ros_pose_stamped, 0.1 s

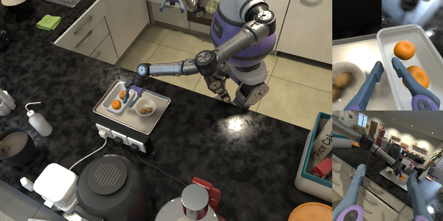R 394 -107 292, 37 92 -7, 92 -36 12, 100. L 772 225 39, 65 25 -72, 60 -75 27, 22. Camera 735 1185 1232, -10 -57 -81, -95 30 -10
right_pose: {position: {x: 0.3936, y: -0.1072, z: 0.2924}, orientation: {x: -0.582, y: -0.443, z: -0.587, w: 0.348}}
right_gripper: {position: 0.1000}
left_pose: {position: {x: 0.7716, y: 0.2246, z: 0.0390}, orientation: {x: 0.858, y: 0.351, z: 0.374, w: 0.005}}
left_gripper: {position: 0.0220}

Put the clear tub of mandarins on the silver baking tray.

right_pose: {position: {x: 0.3936, y: -0.1072, z: 0.2925}, orientation: {x: -0.582, y: -0.443, z: -0.587, w: 0.348}}
left_pose: {position: {x: 0.7664, y: 0.2235, z: 0.0530}, orientation: {x: 0.858, y: 0.351, z: 0.374, w: 0.005}}
